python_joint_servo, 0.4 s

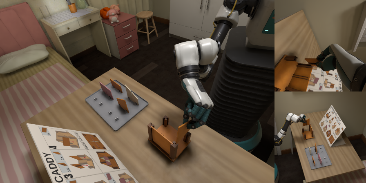R joints 46 11 108 35 -91 -61, 643 -226 174, 60 -17 -78, 40 91 11, 1, tips 15 37 125, 24 51 126, 6 54 125, -10 41 62, -22 40 56. Torso joints 221. Base. Camera 932 -211 601, -59 -39 -71, -45 89 -11
arm.servo_j([0.810, 0.200, 1.882, 0.612, -1.589, -1.066])
arm.gripper.move(0.001)
arm.move_thumb(0.015, 0.037, 0.125)
arm.move_index(0.024, 0.051, 0.126)
arm.move_middle(0.006, 0.054, 0.125)
arm.move_ring(-0.010, 0.041, 0.062)
arm.move_little(-0.022, 0.040, 0.056)
torso.move(0.221)
base.move(0.000, 0.000, 0.000)

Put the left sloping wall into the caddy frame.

arm.servo_j([0.798, 0.199, 1.879, 0.610, -1.576, -1.073])
arm.gripper.move(0.000)
arm.move_thumb(0.016, 0.042, 0.124)
arm.move_index(0.023, 0.048, 0.125)
arm.move_middle(0.006, 0.052, 0.124)
arm.move_little(-0.021, 0.040, 0.056)
